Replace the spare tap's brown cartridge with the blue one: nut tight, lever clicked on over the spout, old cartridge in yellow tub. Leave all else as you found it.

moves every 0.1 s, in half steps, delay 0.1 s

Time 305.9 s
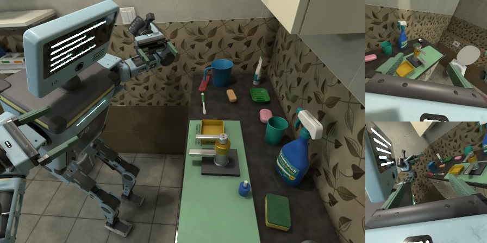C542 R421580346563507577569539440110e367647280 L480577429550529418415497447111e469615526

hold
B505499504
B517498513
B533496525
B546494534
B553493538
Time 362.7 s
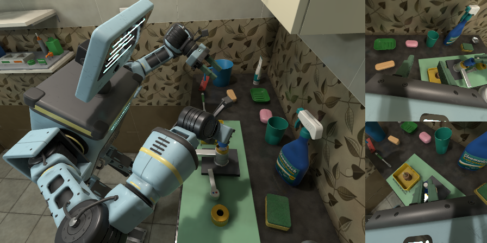C542 R531620370546571553576500435010e455596285 L533600434572561468460500408061e487603519

R500510500
R500510500
R500512500
R500512500
R500512500
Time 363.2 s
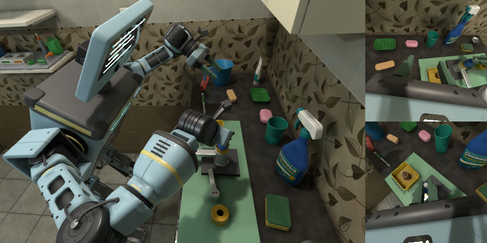C542 R531623370546571553576500435010e455597284 L533600434572561468460500408061e487603519

R500514500
R501512501
R501512501
R501512501
R501512501
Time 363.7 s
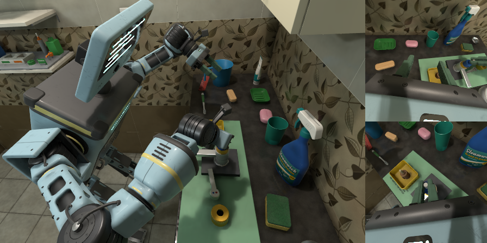C542 R531626370545572553576500435010e455599284 L533600434572561468460500408061e487603519

R501510501
R501514501
R501520501
R501524501
R501522501
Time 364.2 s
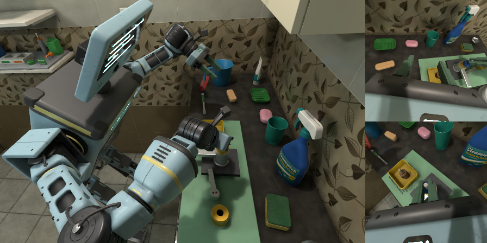C542 R531628370546571553576500435010e455600283 L533600434572561468460500408061e487603519

R501522501
R501500501
hold
R501500501
hold
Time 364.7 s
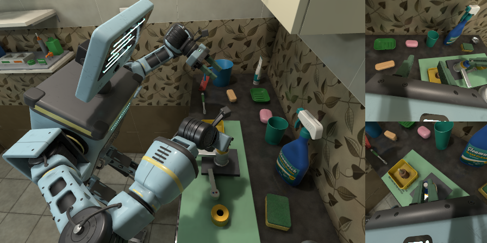C542 R531628370545571553576500435010e455600283 L533600434572561468460500408061e487603519

hold
hold
R501500501500500500540
R501500501500500500540
R500502500500500500540
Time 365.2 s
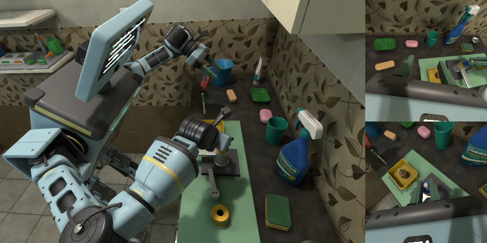C542 R531628370545571553576500435031e455600284 L533600434572561468460500408061e487603519

R500502500500500500539
hold
hold
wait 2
R499490499
R496464496
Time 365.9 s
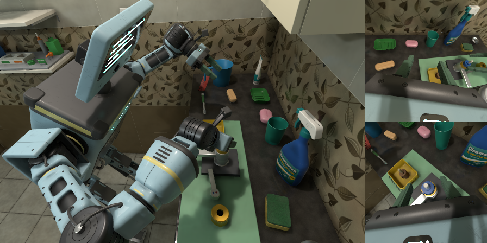C542 R531628370545571553576500435070e455600284 L533600434572561468460500408061e487603519

R493444490499502501500
R492442483498506504500
R492454474494508505500
R494480462487508507500
R495500450480504508500
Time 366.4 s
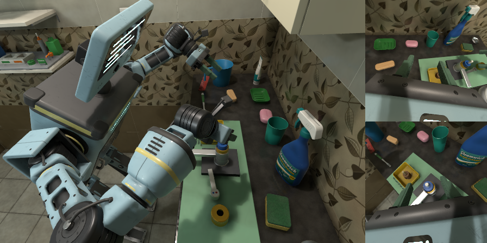C542 R530616366545574550574501432070e454594284 L533600434572561468460500408061e487603519

R494510443473498506500
R492512439470492506500e489482497
R491512437470490506500e490482498
R491512437470488509500e492482500
R491512437470486512500e497488503
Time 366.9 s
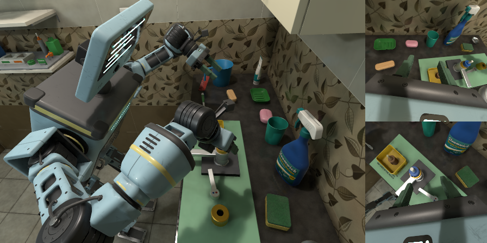C542 R528618351540586532576489436070e451590283 L533600434572561468460500408061e487603519

R491510437473486515500e500494503
R490512439474486516500e501494504
R490510439477484516500e501492504
R490512439478482518500e503492506
R488512440481482521500
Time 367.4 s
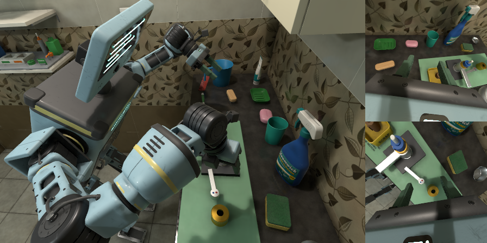C542 R525621334525596514586485450070e450588283 L533600434572561468460500408061e487603519

R488514440482482522500
R489522444485480522500
R490540454488474519500
R493560466491468514500
R497580479494460508500
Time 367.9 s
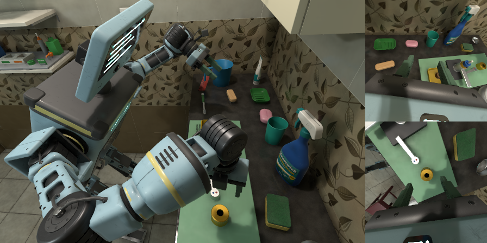C542 R522627319504600502595497470070e452589284 L533600434572561468460500408061e487603519

R498580489497456503500
R499564496500462500500
R500542500500474500500
R501520501500486500500
hold
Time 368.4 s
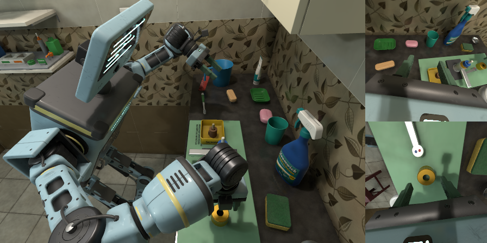C542 R521645316500600500600500505070e453598282 L533600434572561468460500408061e487603519

hold
R499520501
R499542501e499512496
R500552500
R500548500
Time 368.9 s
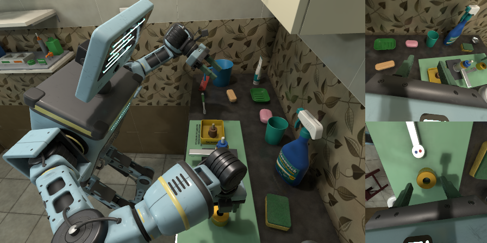C542 R521650316500600500600500505070e452599281 L533600434572561468460500408061e487603519

R499540499
R500528500
R500514500
R500504500
hold
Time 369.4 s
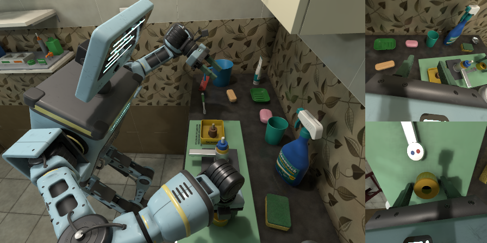C542 R521659316500600500600500505070e453603280 L533600434572561468460500408061e487603519

hold
R500500500500500500472
hold
hold
hold
hold
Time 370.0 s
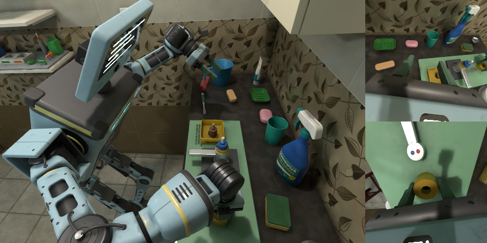C542 R521659316500600500600500505054e453603280 L533600434572561468460500408061e487603519

hold
R500484500
R500458500
R500432500
R500416500
R501406501500492500500
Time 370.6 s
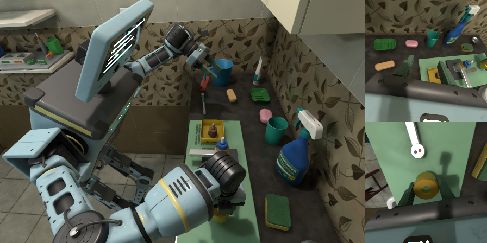C542 R521646316500600500600500505054e452598281 L533600434572561468460500408061e487603519

R500404506500480500500e502452517
R502410517500464500500
R504416531500446500500
R509430551500432500500
R513448573499426499500
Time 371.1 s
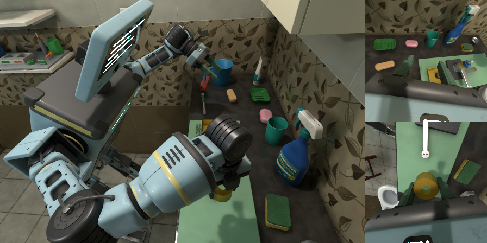C542 R522625321500600501593500537054e454589286 L533600434572561468460500408061e487602519

R515466590499422499500
R516482597500422500500
R518492598500422500500
R518494598500420500500e537490569
R516492600500420500500
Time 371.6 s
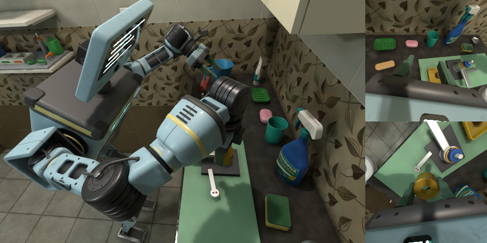C542 R526618346500600500544500590054e465586302 L533600434572561468460500408061e487602519

R516492597500422500500
R514498583500424500500
R510508561501428499500
R506518536501438499500
R504524516500454500500
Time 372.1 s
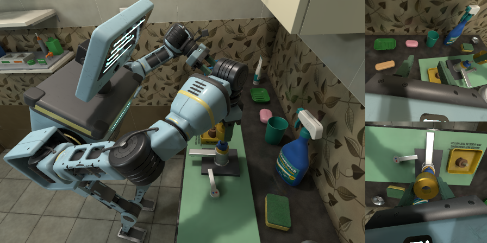C542 R530618367500600500476500597054e472585319 L533600434572561468460500408061e487602519

R500520506500472500500
R500510500500488500500
hold
R500498500
hold
R499510501
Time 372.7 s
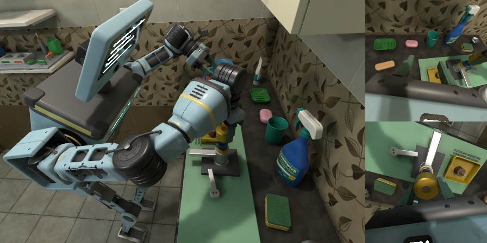C542 R530622368500600500459500591054e474588320 L533600434572561468460500408061e487602519

R499530501
R499546499
R499550499
R500546500
R500536500
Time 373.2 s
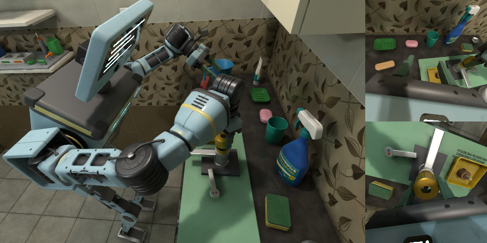C542 R530632368500600500459500591054e474592318 L533600434572561468460500408061e487602519

R500526500
R500520500
R500514500
hold
hold
R500506500500522500500e500496500
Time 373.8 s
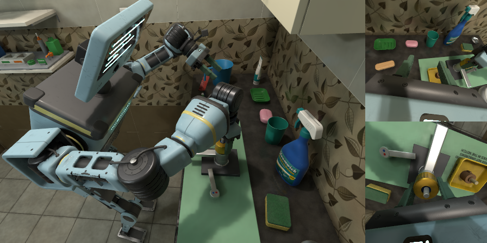C542 R530637368500600500459500591054e475596316 L533600434572561468460500408061e487602519

R500506500500546500500
R500506500500572500500
R500506500500594500500
R500508500500608500500
R500508500500616500500e496488498
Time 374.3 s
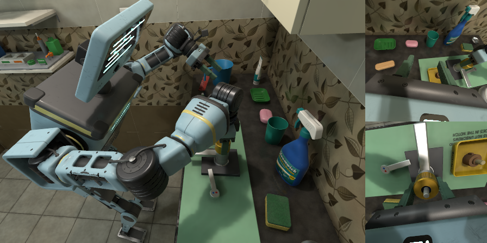C542 R530637368500600500507500600054e474595316 L533600434572561468460500408061e487603519

R500506500500616500500
R500506500500616500500
R500506500500618500500
R500506500500618500500
R500506500500618500500
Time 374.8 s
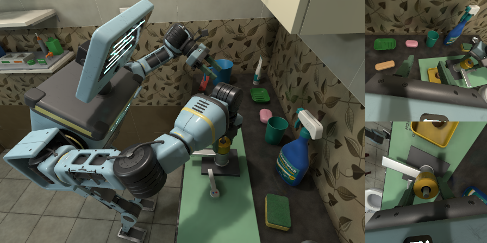C542 R530637368500600500591500542054e473592316 L533600434572561468460500408061e487603519

R500506500500616500500
R500506500500616500500e496484501
R500506500501618501500
R500506500501618501500
R500506500501616501500
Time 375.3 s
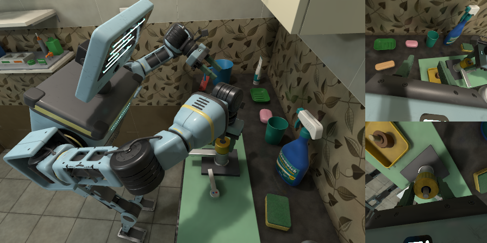C542 R530637368501600500580500440054e472588316 L533600434572561468460500408061e487603519

R500506500501618501500
R499506501501616501500
R499506501501618501500
R499506501501616501500e494480505
R499506501501616501500
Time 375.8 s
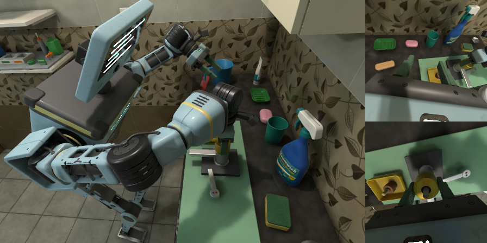C542 R530637368501600500485500401054e472585317 L533600434572561468460500408061e487603519

R499506501501616501500
R499506501501616501500
R499506501501616501500
R499506501501618501500
R500506500501616501500
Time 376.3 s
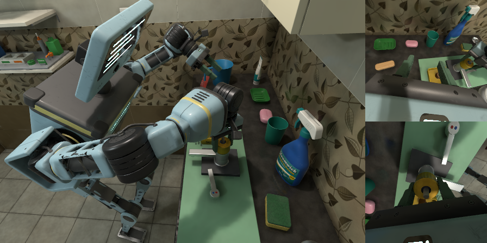C542 R530637368500600499403500477054e470579320 L533600434572561468460500408061e487603519

R500506500501600501500
R500506500500582500500
R500506500500550500500
hold
hold
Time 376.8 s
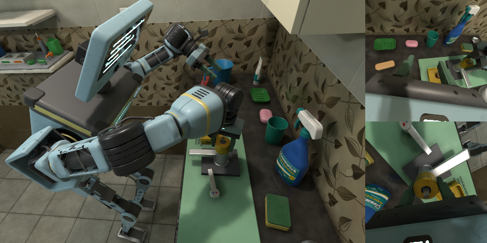C542 R530637368500600500411500545054e469577321 L533600434572561468460500408061e487603519

hold
R500500500
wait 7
R500500500500500500510
R500500500500500500509
hold
hold
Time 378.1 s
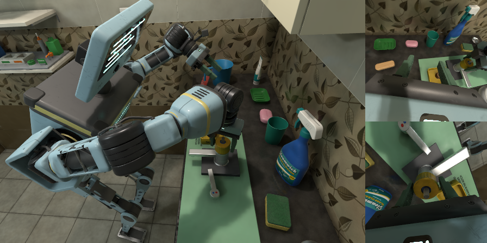C542 R530637368500600500411500545063e469577321 L533600434572561468460500408061e487603519

R500500500500494500500
R500504500500466500500
R500506500500434500500
R500504500500410500500
R500502500500396500500
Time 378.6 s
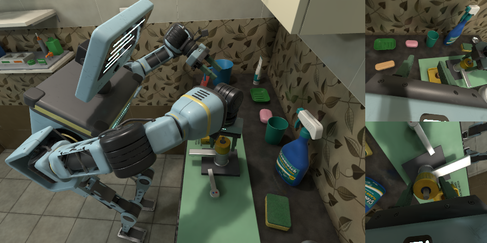C542 R530638368500600500401500513063e470579319 L533600434572561468460500408061e487603519

R500502500500390500500
R500500500500386500500
R500500500500386500500
R500500500500388500500e504514496
R500500500500388500500
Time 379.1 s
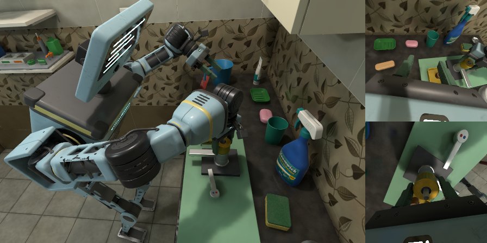C542 R530638368500600500438500422063e471585317 L533600434572561468460500408061e487603519

R500500500500388500500
R500500500500386500500
R500500500500386500500e503510497
R500502500500388500500
R499500501500386500500
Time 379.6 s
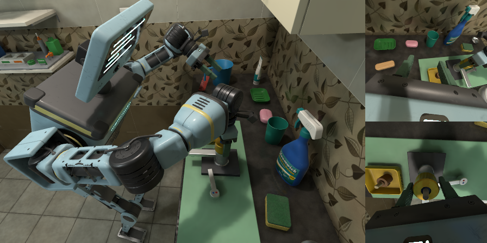C542 R530638368500600499536499407063e472588317 L533600434572561468460500408061e487602519

R500500500500388500500
R500500500500388500500
R500500500500388500500
R500500500501388501500e501508499
R500500500500388500500
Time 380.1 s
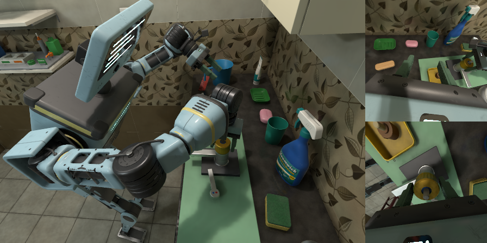C542 R530638368500600500599500485063e473592316 L533600434572561468460500408061e487602519

R500500500500386500500
R500500500500388500500
R501500501500392500500
R500502500500404500500
R500500500500422500500e499500499
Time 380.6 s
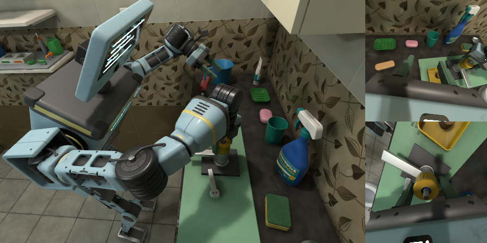C542 R530638368500600500571500570063e474594316 L533600434572561468460500408061e487602519

R500500500500458500500
hold
R500500500500498500500
hold
hold
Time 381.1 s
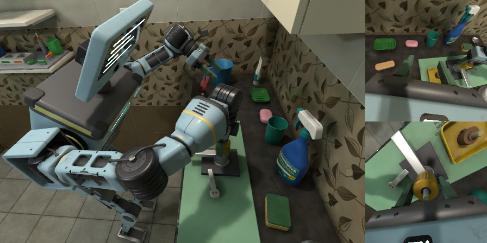C542 R530638368500600500542500591063e474594316 L533600434572561468460500408061e487602519

R500500500500502500480
hold
R500500500500500500500
hold
R500500500500506500500
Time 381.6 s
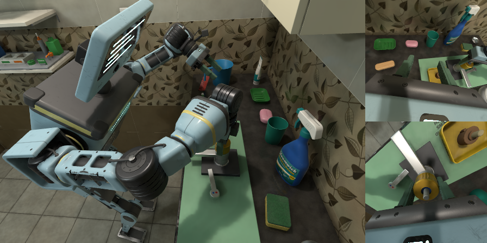C542 R530638368500600500542500591054e474594316 L533600434572561468460500408061e487602519

R500500500500534500500
R500500500500564500500
R500500500500590500500
R500500500500604500500
R500500500500610500500
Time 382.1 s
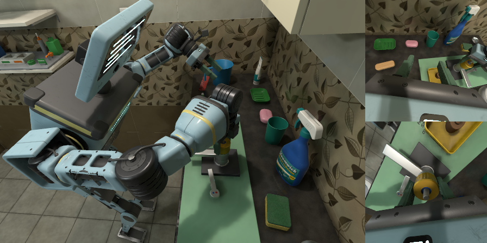C542 R530638368500600500576500565054e474594316 L533600434572561468460500408061e487602519

R500500500500612500500
R500500500500612500500e496486501
R500500500500612500500
R500500500500610500500
R500500500500612500500
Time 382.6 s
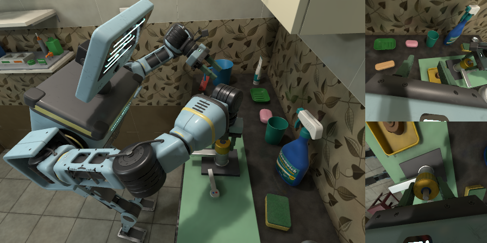C542 R530638368500600500591500459054e473590316 L533600434572561468460500408061e487603519

R500500500500612500500
R500500500500612500500e494482503
R500500500500610500500
R500500500500612500500
R500500500500610500500
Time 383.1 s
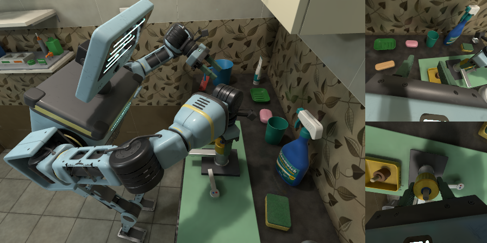C542 R530638368500600500521500402054e472587317 L533600434572561468460500408061e487603519

R500500500500612500500
R500500500500614500500
R500500500500610500500
R500500500500610500500e493478507
R500500500500610500500
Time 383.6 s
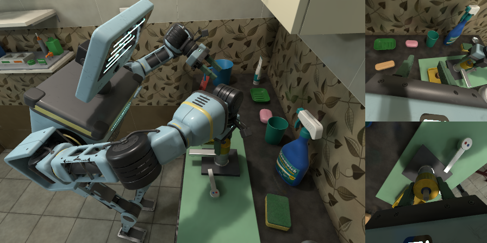C542 R530638368500600500427500432054e471584318 L533600434572561468460500408061e487603519

R500500500500612500500
R500500500500608500500
R500500500500594500500
R500500500500574500500
R500500500500542500500
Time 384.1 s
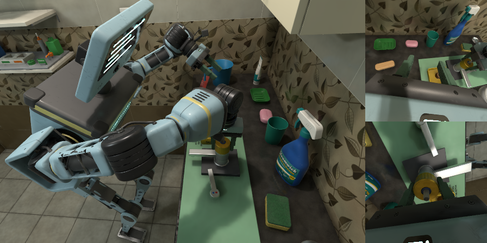C542 R530638368500600500404500529054e469579320 L533600434572561468460500408061e487603519

R500500500500514500500
hold
hold
R500500500500500500510
R500500500500500500509
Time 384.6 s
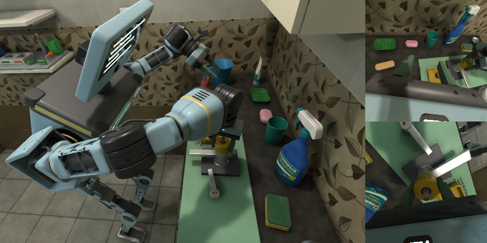C542 R530638368500600500409500541054e469578320 L533600434572561468460500408061e487603519

hold
hold
R500500500500492500500
R500500500500466500500
R500500500500436500500
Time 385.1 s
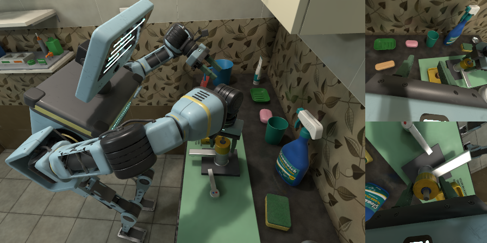C542 R530638368500600500407500536063e469578320 L533600434572561468460500408061e487603519

R500500500501410501500
R500500500500394500500
R500500500501388499500e505512493
R500500500501386499500
R500500500500384500500
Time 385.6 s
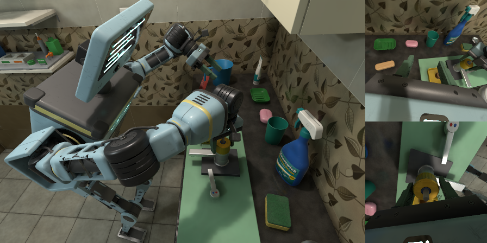C542 R530638368500600500414500449063e471582318 L533600434572561468460500408061e487603519

R500502500500388500500
R501500501500388500500
R500500500500386500500
R500498500501386499500
R500500500501388499500e502508496
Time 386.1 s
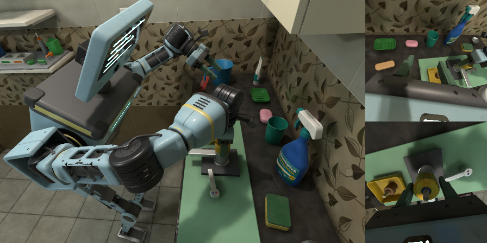C542 R530638368500600500512500401063e472588316 L533600434572561468460500408061e487602519

R500500500500388500500
R500500500499386499500
R500502500501386499500
R500500500500388500500
R500500500500388500500
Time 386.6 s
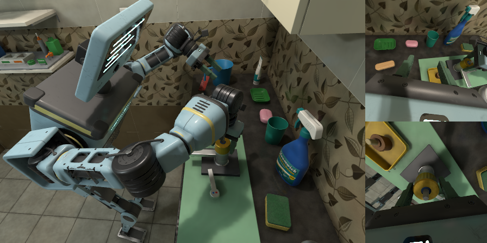C542 R530638368500600500588500452063e473591316 L533600434572561468460500408061e487602519

R500500500500386500500e501508499
R500500500500386500500
R500500500500386500500
R500500500501388499500
R500500500501390499500
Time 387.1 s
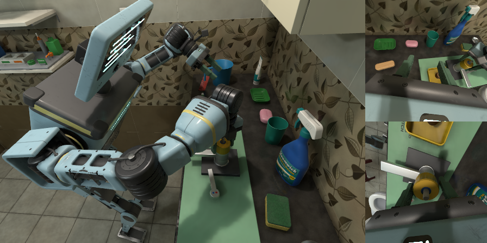C542 R530638368500600500585500552063e474593316 L533600434572561468460500408061e487602519

R500500500500402500500
R500500500500424500500
R500500500500458500500e500494503
R500500500
hold
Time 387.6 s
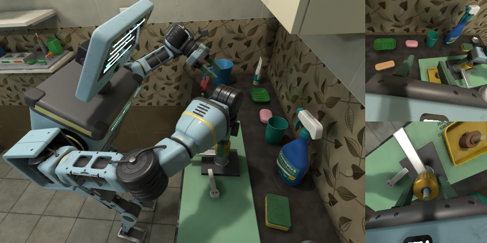C542 R530639368500600500535500594063e474595316 L533600434572561468460500408061e487603519

R500498500500500500500
hold
hold
R500500500500500500480
hold
hold
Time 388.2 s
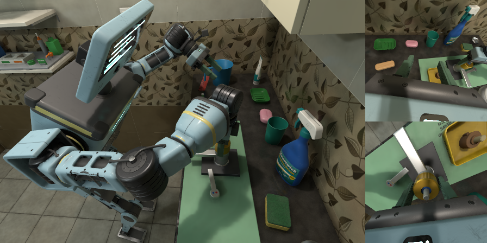C542 R530638368500600500535500594054e474595316 L533600434572561468460500408061e487603519

hold
R500500500500508500500
R500500500500536500500
R500500500500566500500
R500500500500590500500
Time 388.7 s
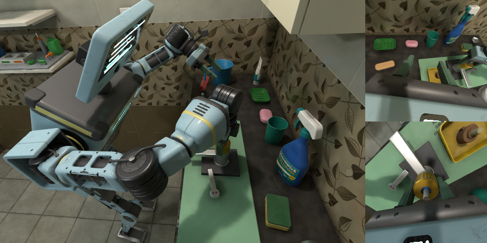C542 R530638368500600500557500582054e474594316 L533600434572561468460500408061e487603519

R500500500500606500500
R500500500500612500500
R500500500499614501500
R500500500499614501500
R500500500499614501500
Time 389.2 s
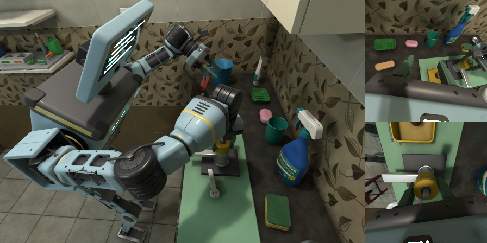C542 R530638368501600500600499495054e473592316 L533600434572561468460500408061e487603519

R500500500500616503500e497486503
R500500500501614501500
R500500500501614501500
R500500500501614501500
R500500500501614501500e497484506
